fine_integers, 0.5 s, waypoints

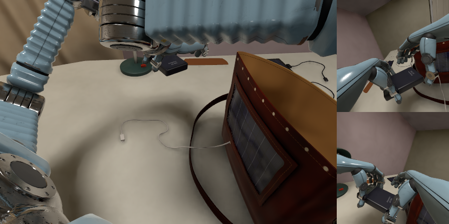R 464 288 278, 18 39 -90, 97 -21 10, 104, tips 16 29 126, 25 149 128, 6 150 127, -11 150 122, -27 152 106. L 488 357 253, -10 -32 -94, -89 44 -6, 71, tips 16 -46 128, 24 -134 128, 6 -132 128, -11 -131 123, -27 -130 106. Camera 103 49 495, 59 42 -69, 58 -81 0
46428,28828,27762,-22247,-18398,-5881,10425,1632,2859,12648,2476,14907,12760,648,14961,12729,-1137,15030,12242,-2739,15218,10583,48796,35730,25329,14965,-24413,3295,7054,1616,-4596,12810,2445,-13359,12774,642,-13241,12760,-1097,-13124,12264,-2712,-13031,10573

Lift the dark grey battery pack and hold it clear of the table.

46876,30407,24684,-22640,-18157,-5888,8786,1637,3582,12691,2468,13783,12751,640,13794,12718,-1130,13849,12231,-2716,14104,10627,48791,35741,25355,14963,-24409,3302,5539,1700,-5996,12834,2363,-11991,12789,643,-12484,12743,-1093,-12921,12257,-2711,-13015,10577
